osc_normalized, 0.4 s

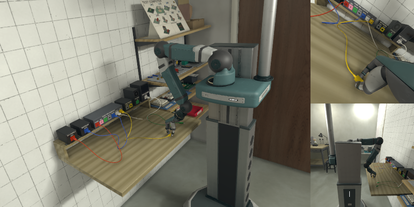R 89 -318 815, 15 1 -99, -18 -98 -4, 3, tips 15 34 124, 16 60 125, 6 44 70. Base. Camera 1080 432 1589, -69 -60 -40, -61 78 -11

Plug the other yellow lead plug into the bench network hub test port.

[-0.001, 0.000, 0.105, 0.003, 0.013, 0.028, 1.00, 0.000, -0.016, 0.005, -0.001, 0.017, 0.005, 0.000, 0.001, -0.017, 0.000, 0.000, 0.000]
